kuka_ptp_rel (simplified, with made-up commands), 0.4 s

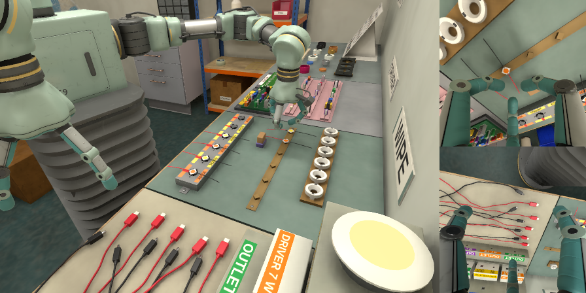R joints 100 34 -79 112 -122 128 125, 433 -132 224, 0 0 -100, 0 100 0, 142, tips 0 -82 147, 71 41 147, -71 41 147. L joints 89 69 -92 98 -125 107 -81, 456 444 75, -3 1 -100, 25 -97 -2, 30, tips 0 23 132, 20 -11 132, -19 -11 132. Torso joints 309. Base. Camera 837 -156 470, -62 55 -56, 69 72 -6

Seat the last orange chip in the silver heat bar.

L: PTP_REL {A1 -5.16, A2 -0.04, A3 0.79, A4 -1.71, A5 1.46, A6 -6.77, A7 1.22}
